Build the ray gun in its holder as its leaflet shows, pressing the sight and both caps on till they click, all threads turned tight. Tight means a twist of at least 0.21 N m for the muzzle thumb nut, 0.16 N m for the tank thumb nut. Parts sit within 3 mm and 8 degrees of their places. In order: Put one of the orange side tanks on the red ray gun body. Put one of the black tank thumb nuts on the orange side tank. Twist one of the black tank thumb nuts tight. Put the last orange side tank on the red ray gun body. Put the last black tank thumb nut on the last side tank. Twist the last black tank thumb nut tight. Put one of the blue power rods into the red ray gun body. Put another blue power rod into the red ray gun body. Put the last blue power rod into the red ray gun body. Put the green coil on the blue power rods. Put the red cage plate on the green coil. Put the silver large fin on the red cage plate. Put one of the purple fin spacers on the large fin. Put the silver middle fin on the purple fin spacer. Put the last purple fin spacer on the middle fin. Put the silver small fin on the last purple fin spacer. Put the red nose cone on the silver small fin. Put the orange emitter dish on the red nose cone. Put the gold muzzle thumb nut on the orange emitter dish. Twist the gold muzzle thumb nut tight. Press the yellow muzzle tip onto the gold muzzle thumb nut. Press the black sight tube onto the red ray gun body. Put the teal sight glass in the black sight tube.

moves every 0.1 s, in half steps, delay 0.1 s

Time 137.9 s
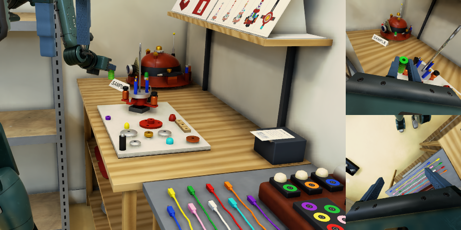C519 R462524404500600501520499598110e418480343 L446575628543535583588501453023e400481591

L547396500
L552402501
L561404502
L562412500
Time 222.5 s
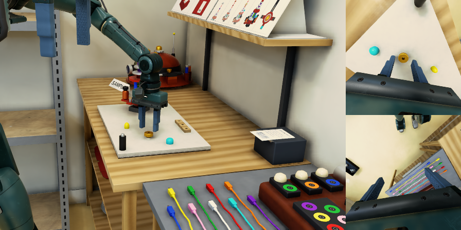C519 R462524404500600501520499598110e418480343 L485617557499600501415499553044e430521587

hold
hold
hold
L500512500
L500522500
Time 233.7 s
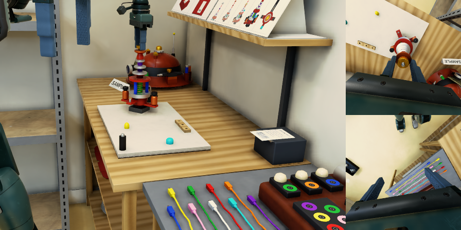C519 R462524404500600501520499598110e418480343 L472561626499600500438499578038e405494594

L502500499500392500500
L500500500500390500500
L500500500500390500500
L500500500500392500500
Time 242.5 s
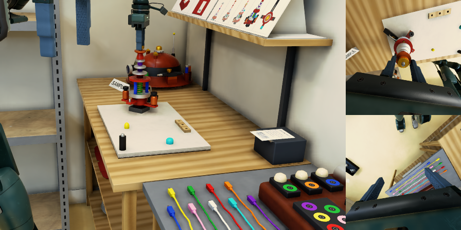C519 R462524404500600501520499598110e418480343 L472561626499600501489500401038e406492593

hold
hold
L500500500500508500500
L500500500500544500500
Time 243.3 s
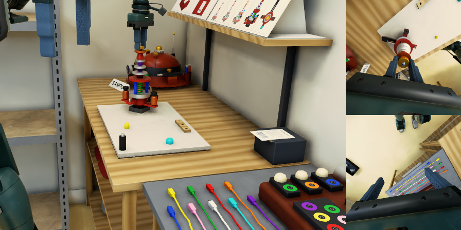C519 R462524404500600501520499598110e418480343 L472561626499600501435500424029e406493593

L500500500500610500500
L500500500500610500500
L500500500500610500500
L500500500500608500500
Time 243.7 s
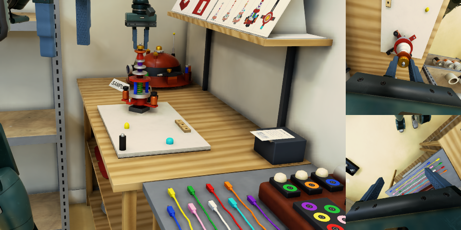C519 R462524404500600501520499598110e418480343 L472561626499600501400499492029e406493593

L500500500500608500500
L500500500500610500500
L500500500500610500500
L500500500500610500500
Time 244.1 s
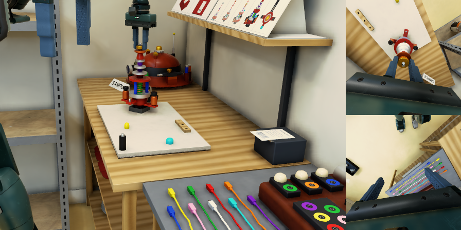C519 R462524404500600501520499598110e418480343 L472561626499600500424499565029e406494594

L500500500500610500500
L500500500500608500500
L500500500500608500500
L500500500500608500500
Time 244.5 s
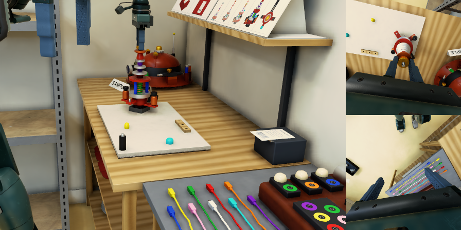C519 R462524404500600501520499598110e418480343 L472561626499600500492500600029e406494594

L500500500500610500500
L500500500500610500500
L500500500500608500500e494506499
L500500500500608500500
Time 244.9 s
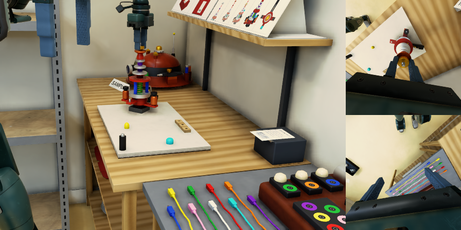C519 R462524404500600501520499598110e418480343 L472561626499600500565501576029e405495594

L500500500500610500500
L500498500502610499500
L500498500502608499500
L500498500500608500500
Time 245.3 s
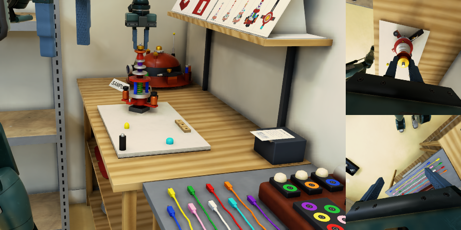C519 R462524404500600501520499598110e418480343 L472561626499600500600501508029e405495594

L500498500500610500500
L500498500500610500500
L500498500500602500500
L500498500500566500500
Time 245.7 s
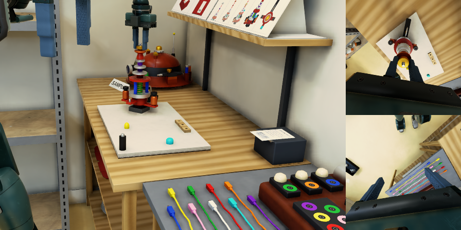C519 R462524404500600501520499598110e418480343 L472561626499600500576501435029e405496594

hold
hold
hold
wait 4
L499498498502500499510
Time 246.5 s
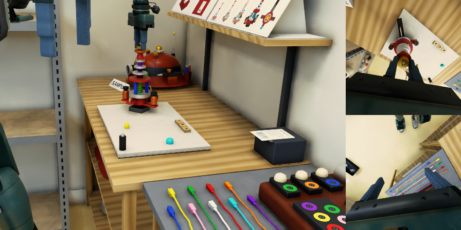C519 R462524404500600501520499598110e418480343 L472561626499600500562501422029e405496594

L499498498502500499509
L499498498500500500500
L500500500
L501500502500478500500
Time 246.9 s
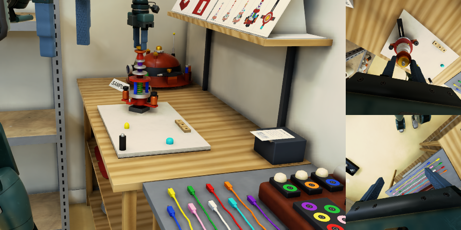C519 R462524404500600501520499598110e418480343 L472561626499600501562501422038e405495594

L500500500500436500500
L500500500500402500500
L500500500500392500500
L500500500500392500500e497504500
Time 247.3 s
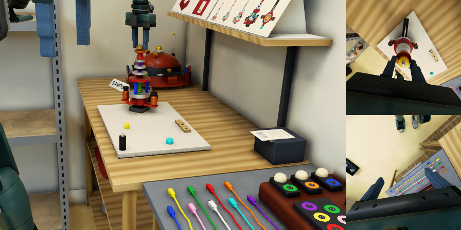C519 R462524404500600501520499598110e418480343 L472561626499600501592501461038e405495594

L500500500500392500500
L500500500500392500500
L500500500500390500500
L500500500500390500500
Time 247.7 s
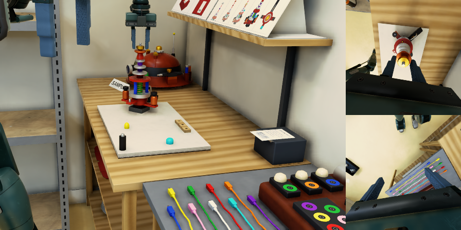C519 R462524404500600501520499598110e418480343 L472561626499600501593501536038e405495594

L500500500499390498500
L500500500500392500500
L500500500500390500500
L500500500500390500500
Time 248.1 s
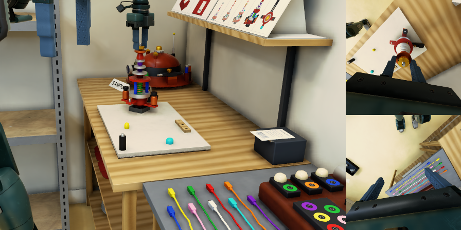C519 R462524404500600501520499598110e418480343 L472561626499600501540500592038e405495594

L500500500500392500500
L500500500500392500500
L500500500500390500500
L500500500500390500500
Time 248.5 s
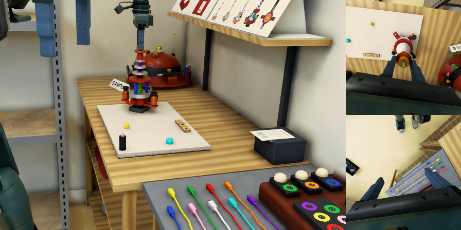C519 R462524404500600501520499598110e418480343 L472561626499600501463499593038e406494594

L500500500499390498500
L500500500500392497500
L500500500500392500500e497504500
L500500500500392500500
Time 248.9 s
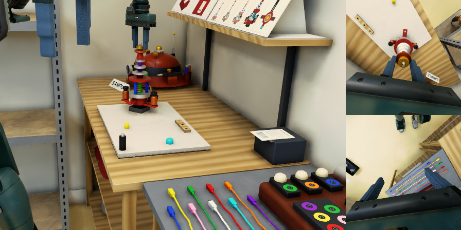C519 R462524404500600501520499598110e418480343 L472561626499600501408499539038e405493594

L500500500500392500500
L500500500500392500500
L500500500500392500500
L500500500500392500500
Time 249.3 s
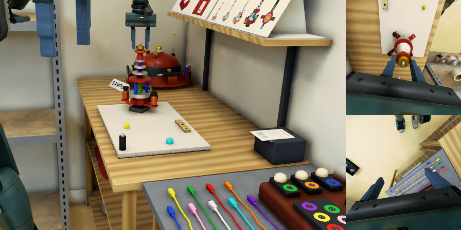C519 R462524404500600501520499598110e418480343 L472561626499600501407499463038e406493593

L500500500500392500500
L500500500500392500500
L500500500500390500500
L500500500500414500500
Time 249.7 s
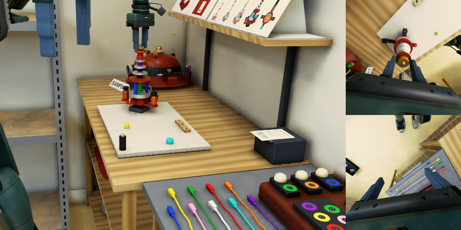C519 R462524404500600501520499598110e418480343 L472561626499600501460500408038e406492593

L500500500500456500500
hold
L500500500502498499500
L500500500502500499482
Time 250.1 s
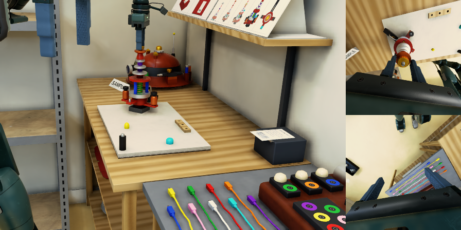C519 R462524404500600501520499598110e418480343 L472561626499600500488500401038e406492593

hold
hold
hold
hold
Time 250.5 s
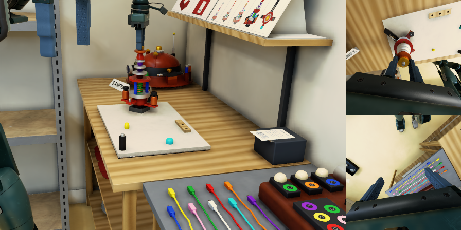C519 R462524404500600501520499598110e418480343 L472561626499600501489501401029e406492593

hold
L500500500500524500500
L500500500498566501500
L500500500498596501500
L499500498500606500500
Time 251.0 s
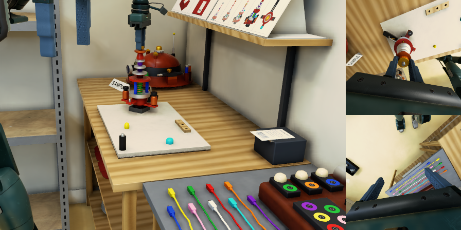C519 R462524404500600501520499598110e418480343 L472561626499600501459500409029e406492593

L499500498500608500500
L500500500498610501500
L500500500498608501500
L499500498500608500500
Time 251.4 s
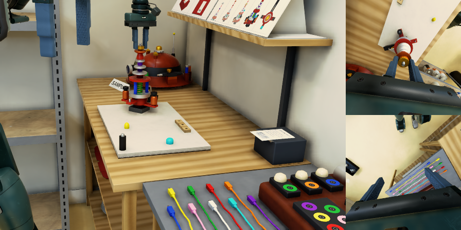C519 R462524404500600501520499598110e418480343 L472561627499600501407500463029e406493593

L499500498501610502500
L500500500501610502500
L500500500501608502500
L500500500501608502500
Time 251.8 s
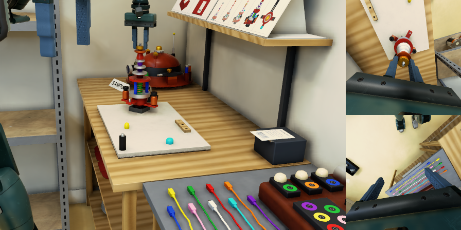C519 R462524404500600501520499598110e418480343 L472561626499600501408499540029e405493593

L500500500501608502500
L500500500501610502500
L500500500501610502500
L500500500501610502500
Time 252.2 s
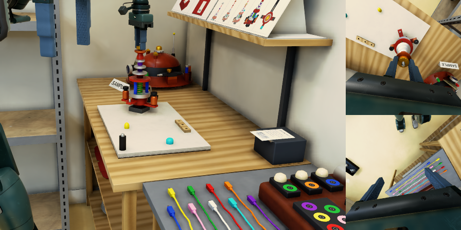C519 R462524404500600501520499598110e418480343 L472561626499600500463499593029e405494594

L500500500501610502500
L500500500500610500500
L500500500500610500500
L500498500500610500500
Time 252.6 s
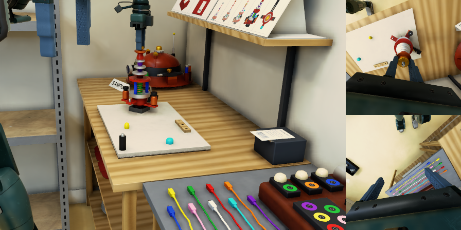C519 R462524404500600501520499598110e418480343 L472561626499600500540500592029e406494594

L499498498500610500500
L499500498500610500500
L500500500500608500500e494506499
L500500500500610500500
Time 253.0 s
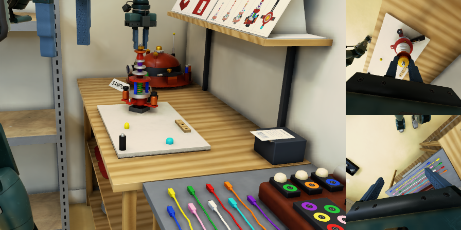C519 R462524404500600501520499598110e418480343 L472561626499600500593501537027e405495594

L500500500500610500491
L500500500500610500500
L500500500500610500500
L500500500500610500500
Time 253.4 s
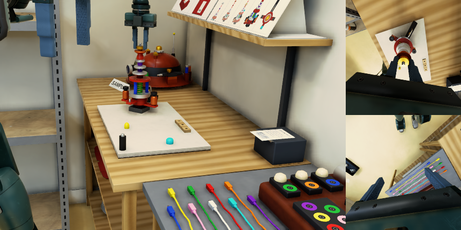C519 R462524404500600501520499598110e418480343 L472561626499600500592501461027e405496594

L500498500500590500500
L500498500500548500500
hold
hold
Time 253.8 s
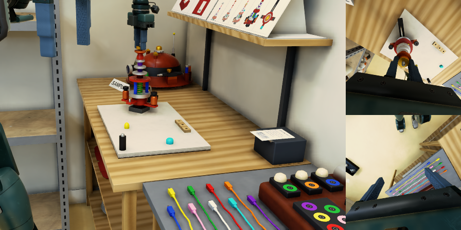C519 R462524404500600501520499598110e418480343 L472561626499600500563501423027e405496594

L500498500500504500511
hold
hold
hold
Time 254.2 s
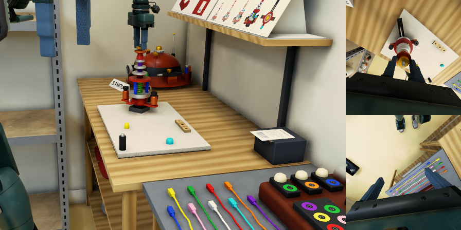C519 R462524404500600501520499598110e418480343 L472560626499600500562501422038e405496594

L500498500
L500486500
L500468500500498500494
L499454498502496499500
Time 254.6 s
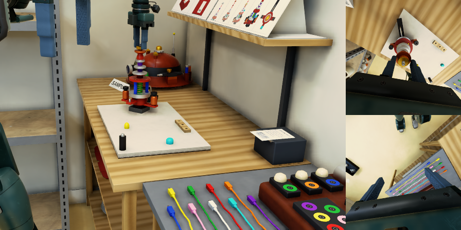C519 R462524404500600501520499598110e418480343 L472559626499600500562501422038e405495594

L498452494502492499500
L496472480500490500500
L497498461498488501500
L493524435500484500500e470492499
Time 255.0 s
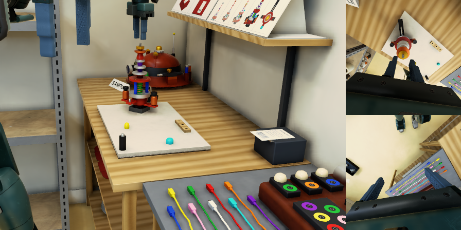C519 R462524404500600501520499598110e418480343 L472551623499600501567501425032e402493594

L490540412500482500500
L488554404500480500500
L489564405498478501500
L490576412497478500500
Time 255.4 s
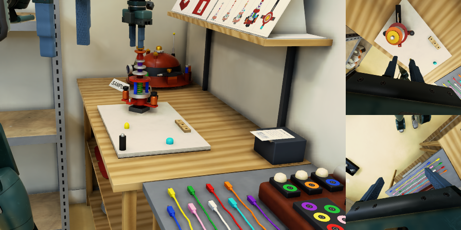C519 R462524404500600501520499598110e418480343 L469560606499600501576502435032e397491593

L491584420499478498500
L491590427500476500500
L491594432498478501500
L493596435500478500500
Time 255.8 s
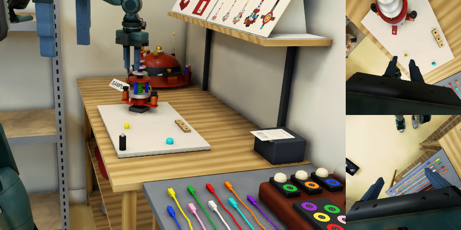C519 R462524404500600501520499598110e418480343 L467578589499600501586501448032e400492594

L493596438500478500500
L494598445499478498500
L495600460499478498500
L498592478500480500500
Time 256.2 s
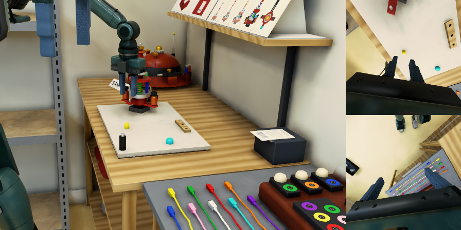C519 R462524404500600501520499598110e418480343 L465599577499600500593501462032e410499594

L499580493500486500500
L500556500500492500500
L500534500500496500500
L500514500
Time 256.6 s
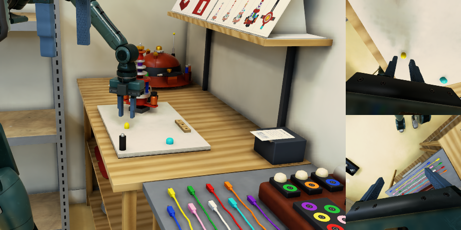C519 R462524404500600501520499598110e418480343 L465614575499600500596501471032e416505593

L500504500
hold
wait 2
L500508500
L500520500
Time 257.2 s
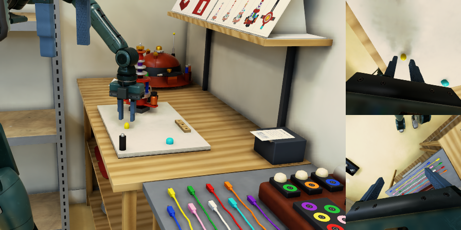C519 R462524404500600501520499598110e418480343 L465615575499600501596501471032e416506593

L500528500
L501530502
L500524500
L500516500
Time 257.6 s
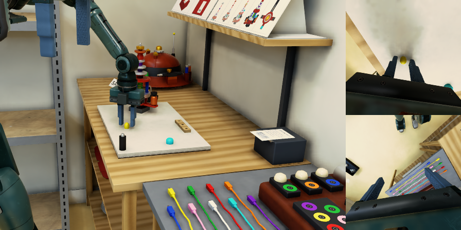C519 R462524404500600501520499598110e418480343 L465621576499600500596501471032e419509592

hold
hold
hold
L500500500500500500477
hold
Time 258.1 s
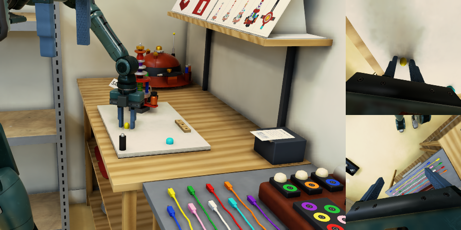C519 R462524404500600501520499598110e418480343 L465622575499600501596501471032e419510592

hold
hold
hold
hold
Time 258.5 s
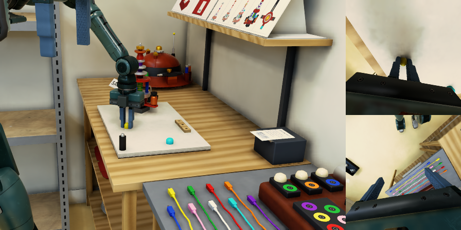C519 R462524404500600501520499598110e418480343 L465622575499600501596501471017e419510592

L498492501
L500478503500498500500
L501464507500494500500
L503456513500488500500
L505444525500478500500
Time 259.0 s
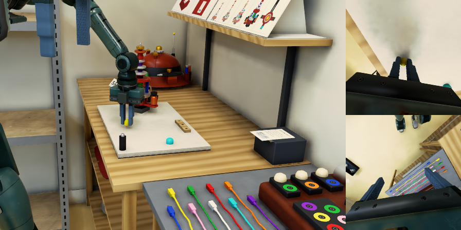C519 R462524404500600501520499598110e418480343 L465617577499600501597501474017e416506593

L505428535500470500500
L506420542500464500500
L507416543500462500500e458470503
L507416543500460500500
